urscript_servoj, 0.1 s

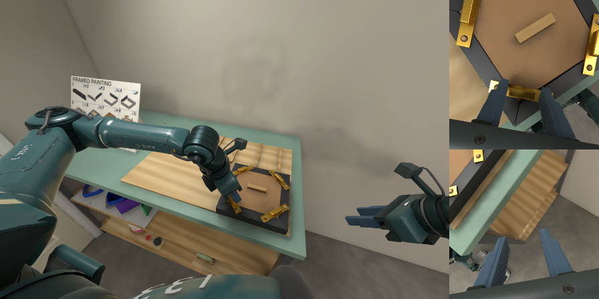R joints 51 73 -53 129 -101 63 5, 414 -217 88, 36 40 -85, 73 -68 -1, 40. L joints 86 49 -91 129 -106 71 38, 387 100 78, 24 -27 -93, -71 -71 2, 40. Torso joints 381. Base. Camera 111 29 461, 74 26 -62, 33 -94 0
servoj([0.8832, 1.2785, -0.9322, 2.2465, -1.7696, 1.1025, 0.0887]) # right
rq_move(163) # right
servoj([1.5091, 0.8486, -1.5957, 2.2594, -1.8578, 1.2379, 0.6676]) # left
rq_move(163) # left
set_torso([0.381])
set_base([0.000, 0.000, 0.0000])

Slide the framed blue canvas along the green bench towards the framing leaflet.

servoj([0.8835, 1.2772, -0.9325, 2.2477, -1.7718, 1.1041, 0.0912]) # right
servoj([1.5557, 0.9506, -1.5424, 2.2831, -1.7659, 1.2591, 0.5961]) # left
